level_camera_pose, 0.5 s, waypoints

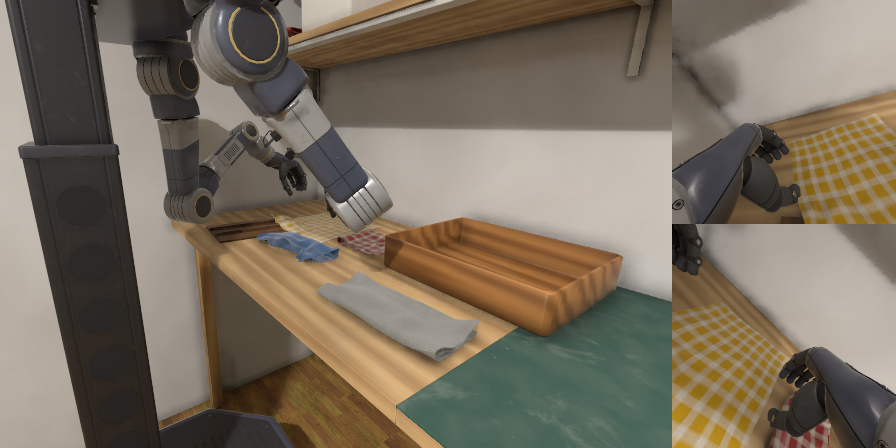R 15 232 993, 8 99 9, 66 -12 74, 46, tips 15 17 124, 21 77 125, 4 77 125, -13 78 122, -28 79 109. L -130 205 1178, 32 94 -9, -60 13 -79, 45, tips 15 -17 124, 21 -77 126, 4 -77 125, -12 -77 121, -27 -79 109. Base. Camera 1070, 0 27 96, 100 -1 0
R504558498508599509566488574046t500500500i500500500m500500500r500500500l500500500 L468551544532594491440513421045t500500500i500500500m500500500r500500500l500500500 B500500500

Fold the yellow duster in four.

R508564506501600502566498575046 L471564546502600501420502440046m500499500
